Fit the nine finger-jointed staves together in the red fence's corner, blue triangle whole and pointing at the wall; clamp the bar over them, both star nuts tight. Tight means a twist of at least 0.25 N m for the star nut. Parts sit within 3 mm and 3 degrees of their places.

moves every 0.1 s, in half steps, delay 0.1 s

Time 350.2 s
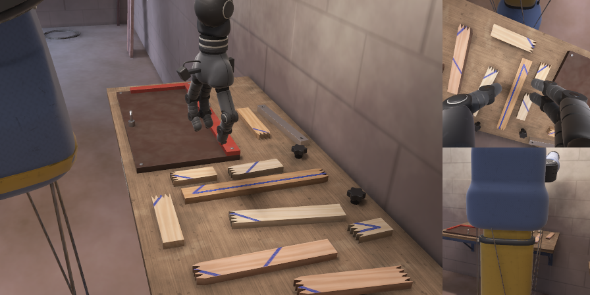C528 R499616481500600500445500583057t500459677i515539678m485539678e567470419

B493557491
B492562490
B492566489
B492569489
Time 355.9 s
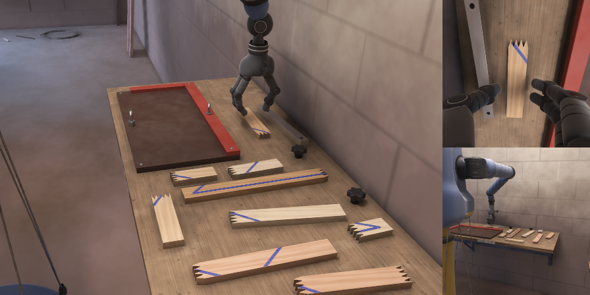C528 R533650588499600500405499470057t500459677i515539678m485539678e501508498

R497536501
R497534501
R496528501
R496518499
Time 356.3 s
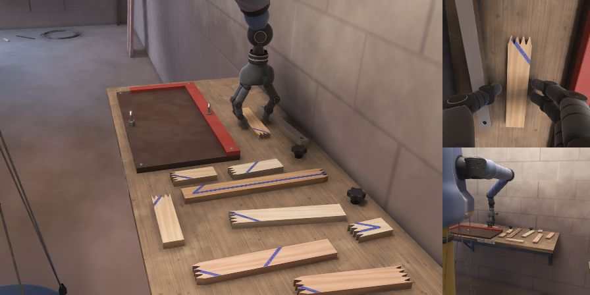C528 R533658588499600500405499470057t500459677i515539678m485539678e501514500

R498508499
hold
R497498501
hold
Rt500504500i500496500m500496500
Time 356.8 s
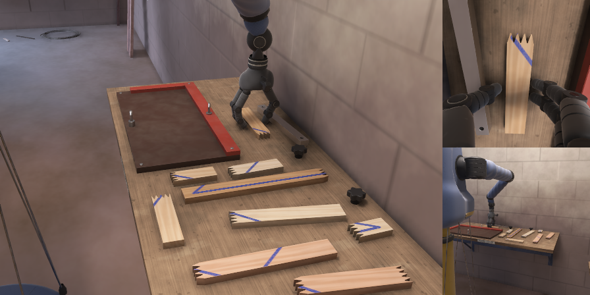C528 R533661588499600500405499470057t500459676i515539678m485539678e500516501

Rt500511500i500489500m500489500
Rt500508499i500494499m500494499
Rt500518495i500486497m500486497
Rt500528489i500478493m500478493
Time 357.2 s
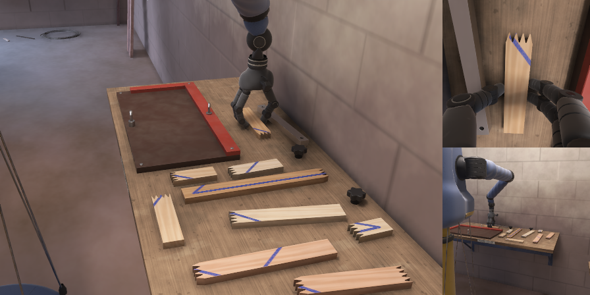C528 R533661588499600500405499470043t500467676i515532678m485532678e501516501

Rt500530489i500476493m500476493
R498494499t500529489i500476493m500476493
R498482499i500477493
R497464501t500527490m500477493
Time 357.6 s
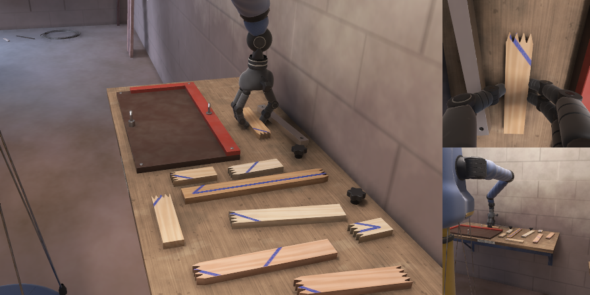C528 R533661588499600500405499470038t500469675i515530677m485530677e501516500

R492438504i500478493m500478493
R482420509t500526491
R456414525i500479493m500479493e496446507
R423426542i500479494m500479494
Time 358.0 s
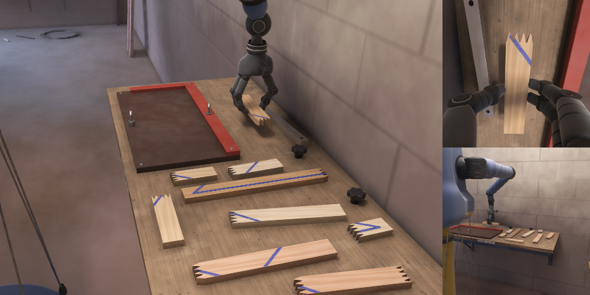C528 R531647589499600500405499470039t500469675i515530677m485530677e501508498

R401454557t500525491
R392480563
R389498562
R386498563e482512555
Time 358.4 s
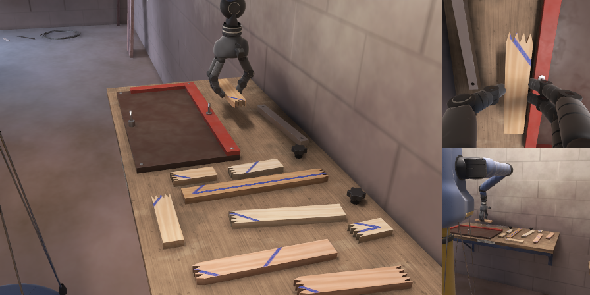C528 R510639601499600500405500470039t500469675i515530677m485530678e499502503

R387498561t500524492i500480494m500480494e478510558
R388496564e475512561
R384502563499502502500e472518564
R393504561e470514564
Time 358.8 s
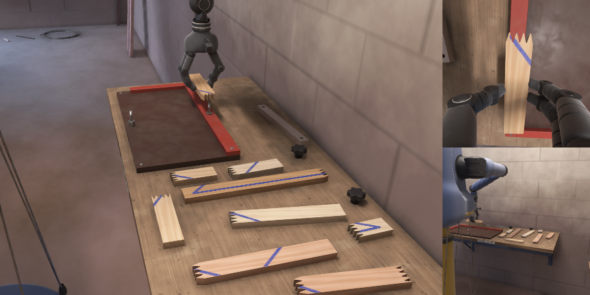C528 R486639614499600500405499470039t500469675i515530677m485530678e494503516

R410522550
R431538536t500523492i500481494m500481494
R460540520
R482532509502500501500
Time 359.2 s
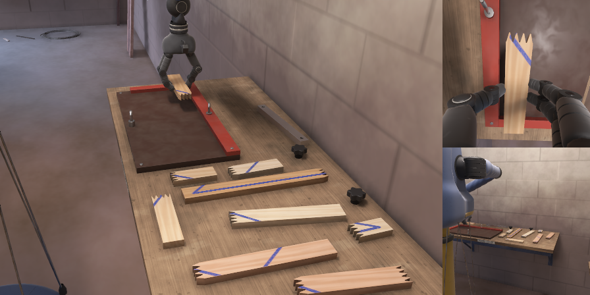C528 R469645624499600499404499471039t500469675i515530677m485530678e488508528

R495518503
hold
hold
hold
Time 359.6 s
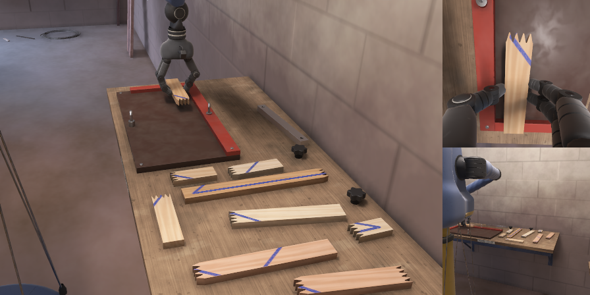C528 R468649624498600500404498471039t500469675i515530677m485530678e487512530

R496504499
R496512499498500499500
R498520499
R497522501
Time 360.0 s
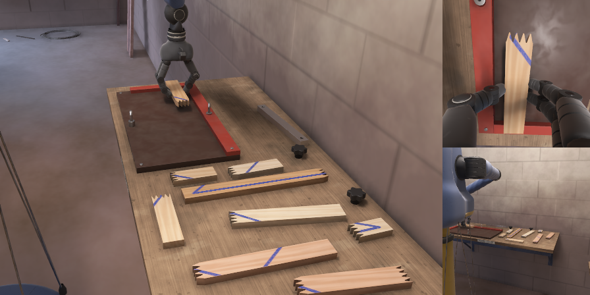C528 R468651624498600499404498471039t500469675i515530677m485530678e487513530

R496522501
R497516501501500498500
hold
R497500501
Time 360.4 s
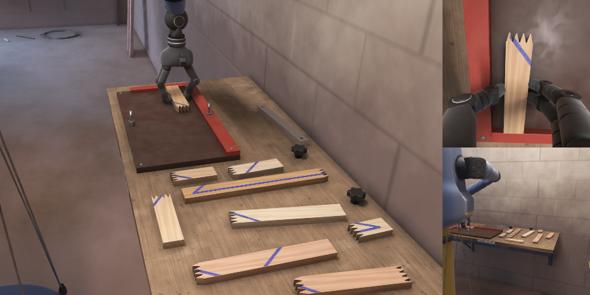C528 R468656624499600499404499471039t500469675i515530677m485530678e487516531

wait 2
R498496499t500517495i500485496m500485496
Rt500506499i500495499m500495499
Rt500499500i500501500m500501500
R497494501501500498500t500498500i500502500m500502500
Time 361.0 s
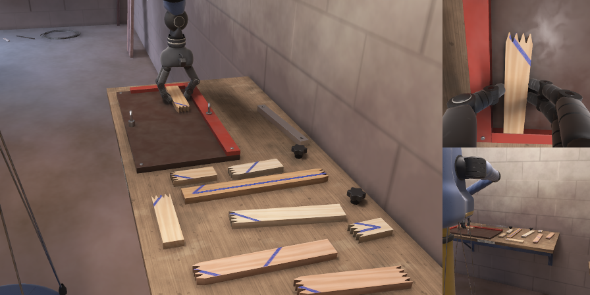C528 R468656624499600500404499471040t500468676i515531678m485531678e487516531

R497490501505500485500t500497500i500503500m500503500
R500486500510500472500t500497500i500504500m500504500
R502486501511500466500t500494500i500506500m500506500
R508488503509500467500e485478527
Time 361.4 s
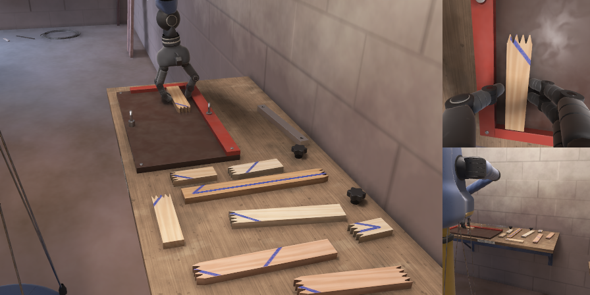C528 R469654624512599504405513471048t500464676i515535678m485535678e487514531

R518492508505500479500e485486518
R528496511e496498507
R529502508e501504496
R525492508e500498500
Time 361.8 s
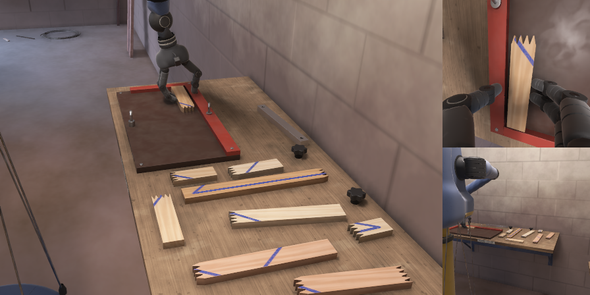C528 R474653626525597508407526472056t500460676i515539678m485539678e485511534

R515498505
R507496504
R492494499i500498500
R479488495i500496500m500496500
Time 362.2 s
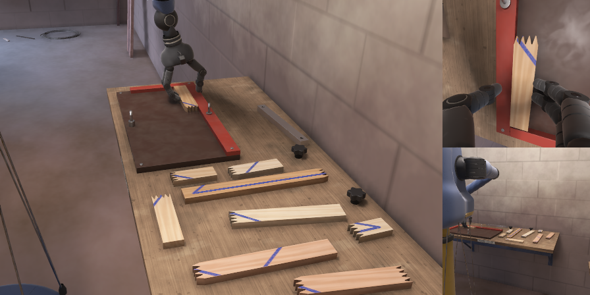C528 R476653627524597508407525472060t500460676i515542678m485542678e485510534

R477468494500500500500
R484450497499500504500i500499500m500499500
R492450499498500506500
R498462499497500508500
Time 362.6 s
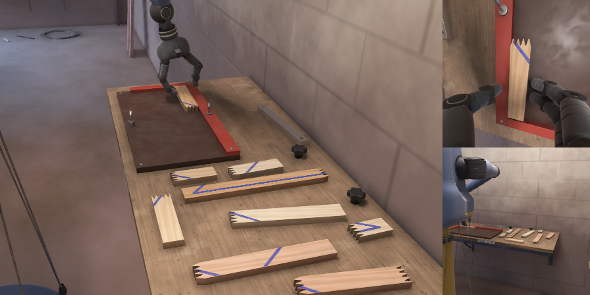C528 R473645626523597508407524472056t500460676i515539678m485539678e485506533

R499480502
hold
hold
hold
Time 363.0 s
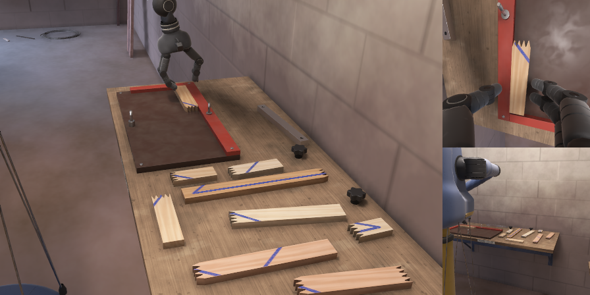C528 R473642626520598507407521472056t500460676i515539678m485539678e486504531

R503498486500496500500
R511498468499492502500
R523496444499486502500e528484448
R535496421499482502500
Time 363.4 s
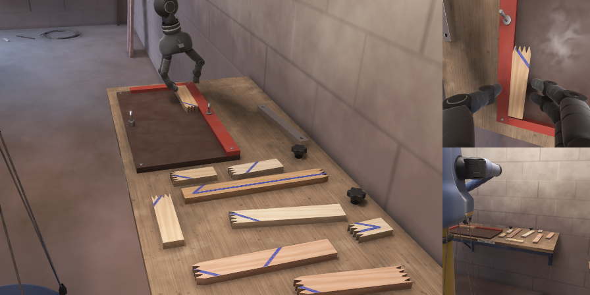C528 R475642621519598507408521468056t500460676i515539678m485539678e488503528

R542496400499476504500
R546498387498472506500
R553494381496470505500e543476377
R552494382496470505500e534472380
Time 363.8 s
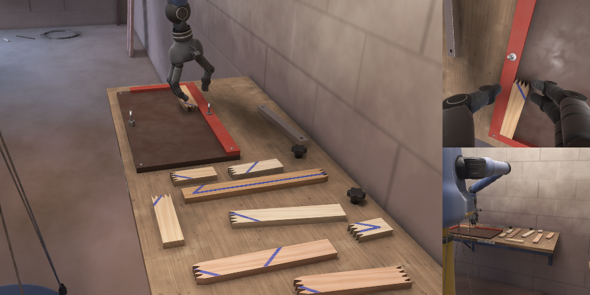C528 R486642596515598510416518448056t500460676i515539678m485539678e499497501

R553496381496470505500e529480381
R551496380496470505500e523482379
R552494382497472503500e517480381
R551498380496472505500e511488386
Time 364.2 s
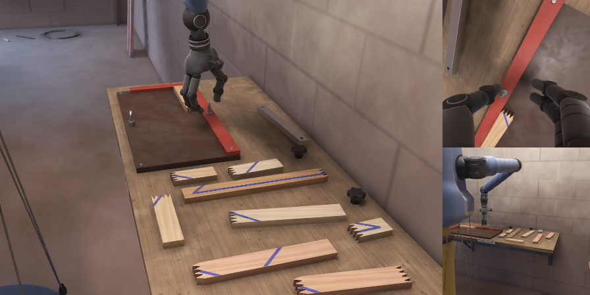C528 R496641574510599510428515432056t500460676i515539678m485539678e503492482

R553494381494470504500e506486388
R550494382495470503500e500484392
R550494382495470503500e496484393
R552494382495470503500e492484398
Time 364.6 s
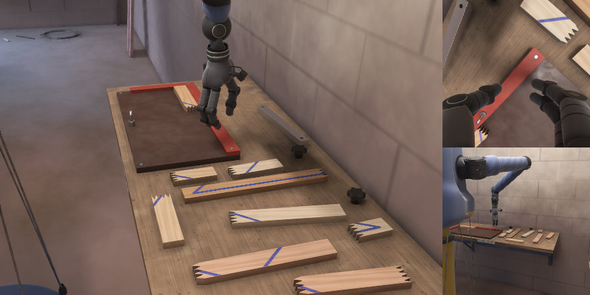C528 R508641548506599509444511418056t500460676i515539678m485539678e505488457

R552496382495470503500e489484408
R550496382495472503500e486486411
R549494386495472503500e484490421
R549494386495472503500e484518404
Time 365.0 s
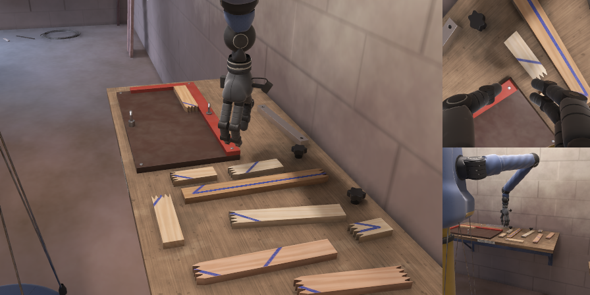C528 R519640522502600508463508407056t500460676i515539678m485539678e502484436

R551494386494472500500e481556380
R548496381494470500500e475582372
R549498379494470500500e469588378
R550496382494470500500e466582394
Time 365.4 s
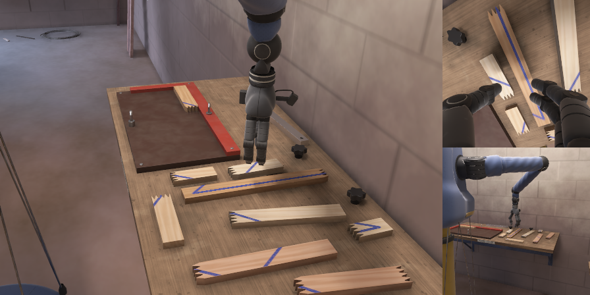C528 R531640497500600505485505401056t500460676i515539678m485539678e497492411

R550496382494472500500e468550420
R549500386494472500500e472520440
R541516404494474498500e480530460
R531532426494480498500e487538470
